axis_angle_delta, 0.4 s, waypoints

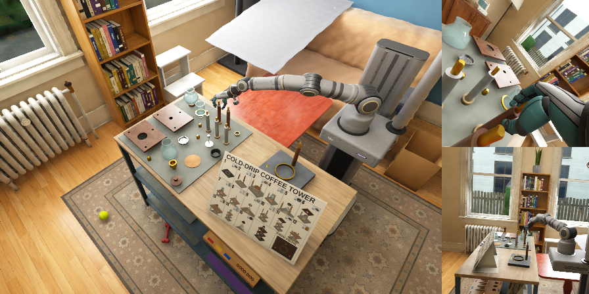R 384 -606 134, 7 -15 -99, 41 -90 16, 27, tips 13 19 104, 18 58 106, 3 59 105. Base. Camera 1162 181 1063, -47 -46 -75, -70 72 -1

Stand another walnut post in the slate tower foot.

gripper: 1.4; thumb: 0.0 0.4 0.0; index: 0.0 -1.0 0.0; middle: 0.0 -0.8 0.0
